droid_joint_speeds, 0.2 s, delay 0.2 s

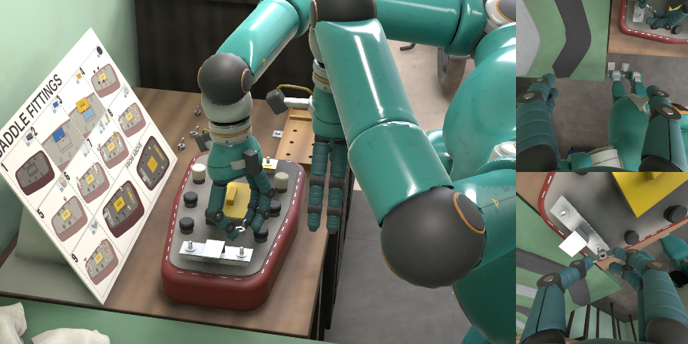R joints 121 19 -80 71 -69 84 24, 436 143 128, -12 9 -99, -59 -81 0, 23, tips 0 -20 145, 12 23 147, -12 17 145. L joints 121 93 -58 128 -50 106 -19, 301 250 291, 0 0 -100, 0 -100 0, 126, tips 0 75 145, 12 -74 147, -12 -74 147. Torso joints 439. Base. Camera 239 1149 912, 14 -82 -56, -98 -18 1

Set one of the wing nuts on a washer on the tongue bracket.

[0.00, -0.01, 0.00, -0.01, 0.00, 0.00, 0.00, 0.93, 0.000, -0.003, 0.006, 0.000, -0.008, 0.000, 0.000, 0.000, 0.000, 0.00, 0.01, 0.00, 0.00, 0.00, 0.00, -0.01, 0.00, 0.000, 0.000, 0.000, 0.000, 0.000, 0.000, 0.000, 0.000, 0.000, 0.000, 0.000, 0.000, 0.00]
